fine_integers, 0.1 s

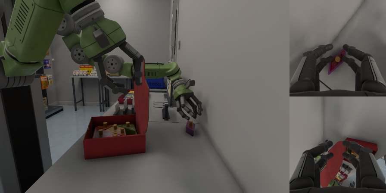R 540 -210 1029, 37 38 -85, -80 -33 -50, 24, tips 18 -20 146, 18 20 147, -18 20 147, -18 -20 146. L 739 123 844, 42 -52 -74, -78 -63 0, 24, tips 18 20 147, 18 -20 147, -18 -20 146, -18 20 146. Base. Camera 654 -579 1083, -19 96 -23, 98 20 1
54026,-20999,102917,-21933,13814,-1632,2379,1843,-1975,14629,1842,2004,14673,-1842,2047,14650,-1842,-2030,14645,73949,12307,84352,24131,-11502,9307,2414,1842,2022,14668,1842,-1992,14663,-1842,-2026,14638,-1842,2020,14640,0,0,0

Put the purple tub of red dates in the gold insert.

54038,-20995,102913,-21937,13815,-1631,2385,1843,-1982,14628,1842,1990,14592,-1842,2059,14712,-1842,-2039,14641,73876,12300,82547,24134,-11500,9300,2383,1842,2030,14667,1842,-1920,14669,-1842,-2030,14689,-1842,2017,14688,0,0,1
